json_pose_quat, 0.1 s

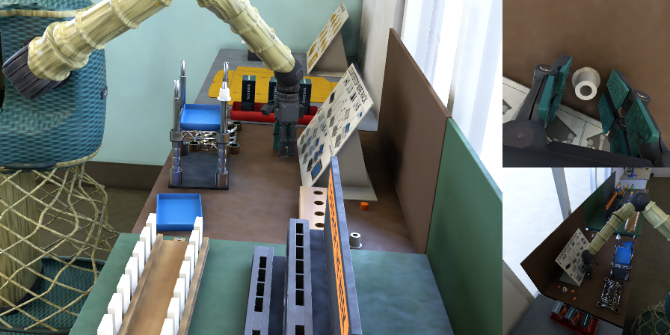R 754 -49 26, 0 0 -100, -29 96 0, 45. Base. Camera 747 -2013 753, -4 93 -38, 100 6 5
{"arm": {"position": [0.754, -0.049, 0.026], "rotation": [0.001, -0.146, 0.989, -0.001], "gripper": 0.045}, "base": [0.000, 0.000, 0.000]}

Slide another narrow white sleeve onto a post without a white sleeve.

{"arm": {"gripper": 0.016}}
